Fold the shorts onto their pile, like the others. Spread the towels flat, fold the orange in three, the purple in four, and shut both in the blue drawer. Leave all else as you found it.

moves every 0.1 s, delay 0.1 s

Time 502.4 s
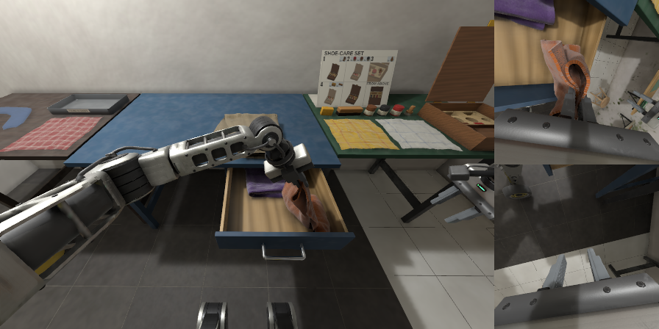C545 R631599306500600509500491600040e633532230 L542598325557582500582443501007e443561301 E500545

L484511500500501501500
L484511500500500502500
L484511500
L484511500500500502500
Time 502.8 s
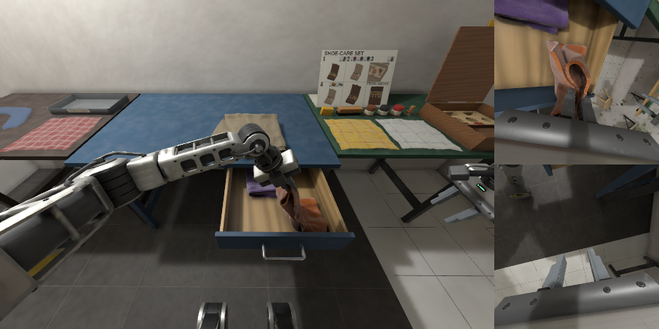C545 R631599306500600509500491600040e633532230 L535602325555584500584445500007e437563300 E500545

L484512500
L485512500500501502500
L485512500
L486513500500501502500
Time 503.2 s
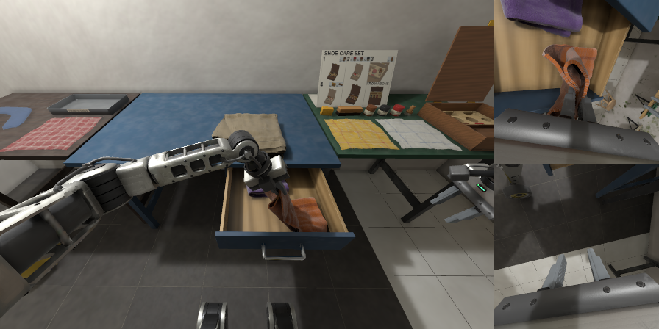C545 R631599306500600509500491600040e633532230 L529607325553585500585447500007e432565298 E500545

L485514500500500503500
L486513500500500503500
L486513500501500503500
L486514500501500504500
